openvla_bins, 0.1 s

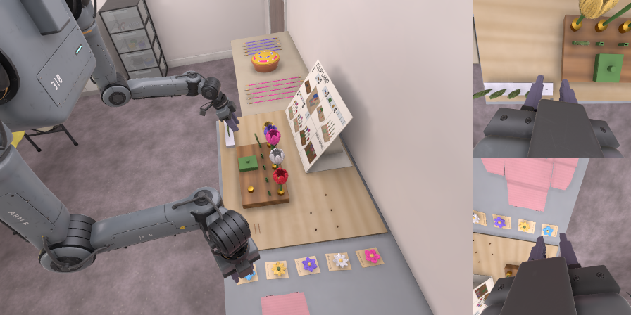R 14 292 717, 14 68 72, -88 41 -22, 29. L -6 -142 1236, 46 63 63, -8 74 -67, 34. Base. Camera 928, -13 -68 -72

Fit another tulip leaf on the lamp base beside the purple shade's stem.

128 128 128 128 128 128 80 115 122 137 125 118 124 81 128 128 128
